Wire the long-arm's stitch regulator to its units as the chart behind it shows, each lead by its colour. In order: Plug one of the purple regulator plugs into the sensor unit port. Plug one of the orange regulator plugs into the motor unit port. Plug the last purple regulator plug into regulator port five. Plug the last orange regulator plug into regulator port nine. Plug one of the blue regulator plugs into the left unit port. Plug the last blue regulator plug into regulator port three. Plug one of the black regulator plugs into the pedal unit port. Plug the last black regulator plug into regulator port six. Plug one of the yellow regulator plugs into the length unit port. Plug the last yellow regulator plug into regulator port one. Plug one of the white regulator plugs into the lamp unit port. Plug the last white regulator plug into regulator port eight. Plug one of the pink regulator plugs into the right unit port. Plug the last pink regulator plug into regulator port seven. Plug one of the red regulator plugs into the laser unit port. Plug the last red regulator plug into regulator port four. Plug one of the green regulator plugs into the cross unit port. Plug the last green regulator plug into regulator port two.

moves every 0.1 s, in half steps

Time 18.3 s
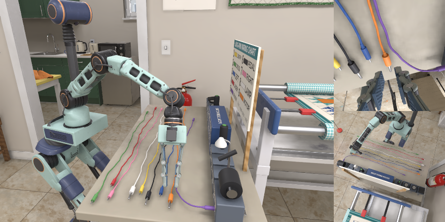C520 R503622404495587450599498487024e436534485

R499550496498498491500
R499540498
R500528500500500497500
R500518500
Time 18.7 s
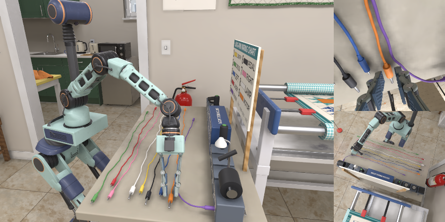C520 R503630403499586449599494488024e437535484

R499512498
R500506500
hold
hold
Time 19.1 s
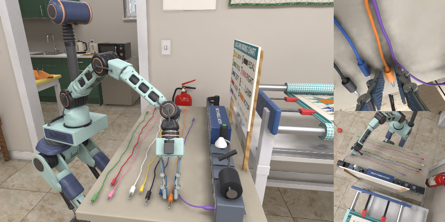C520 R502633403499586450599494488024e437535484

R502500499500500500476
hold
R500500500
hold
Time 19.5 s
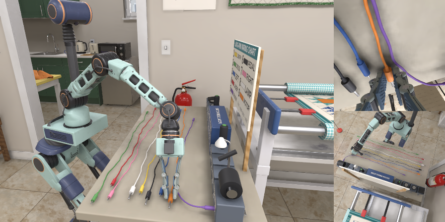C520 R503633403499586450599494488015e437535484

hold
hold
hold
hold
R498476501498496501500
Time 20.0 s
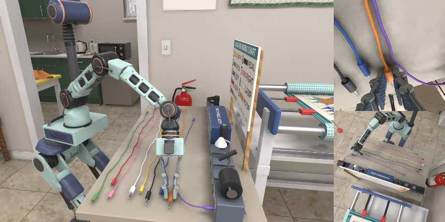C520 R502633403499586450599494488015e437535484

R497452503500488503500
R495448504497472505500e463462503
R494464505495458510500
R499472508494450511500
